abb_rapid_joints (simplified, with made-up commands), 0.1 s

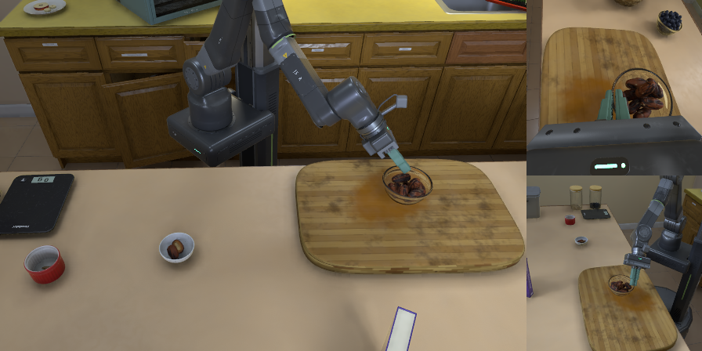R joints -87 41 85 -123 -21 -97, -14 686 130, -28 65 -71, 73 62 28, 4. Torso joints 444. Camera 786 1039 836, -50 -54 -67, -73 69 0
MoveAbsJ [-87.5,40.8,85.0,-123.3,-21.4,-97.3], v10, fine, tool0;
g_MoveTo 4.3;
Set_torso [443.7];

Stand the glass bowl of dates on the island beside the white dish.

MoveAbsJ [-83.0,38.8,88.8,-118.4,-21.2,-103.2], v400, fine, tool0;
g_MoveTo 4.1;
